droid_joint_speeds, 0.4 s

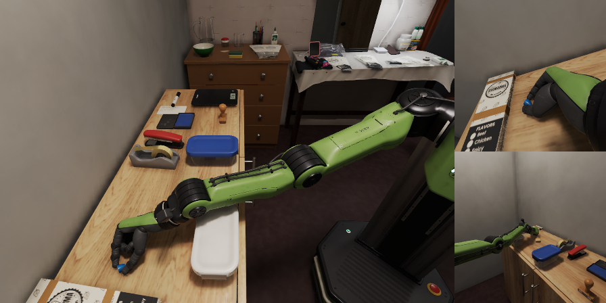R joints 69 22 28 -41 71, 822 -444 813, 70 25 -67, 34 -94 0, 8, tips 16 29 125, 16 60 126, 7 44 74, -10 40 66. Torso joints 460. Camera 795 -100 1327, -51 -58 -64, -74 67 -3

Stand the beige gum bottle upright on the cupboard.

[0.00, 0.00, 0.02, -0.01, 0.00, 1.00, 0.000, 0.008, -0.002, 0.002, -0.008, -0.001, 0.000, 0.000, -0.008, 0.000, 0.001, -0.008, 0.000]
